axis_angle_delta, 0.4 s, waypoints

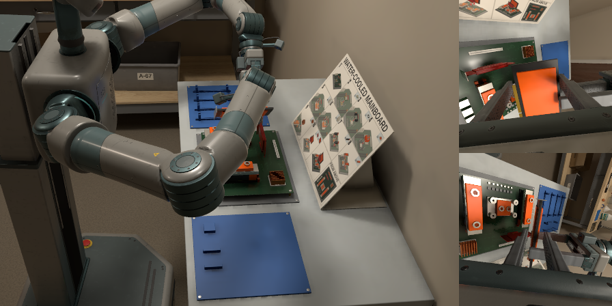R 506 -12 1071, -7 71 -70, -8 70 71, 34. L 539 32 1034, 7 -70 -71, 8 -70 71, 99. Base. Camera 444 -1229 1863, 2 79 -61, 100 0 4

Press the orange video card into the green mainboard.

right position: -0.1 1.2 -1.1
left position: 0.0 0.0 0.1; rotation: -0.64 0.77 0.01 0.2; gripper: 8.6
base: 0.0 0.0 0.0
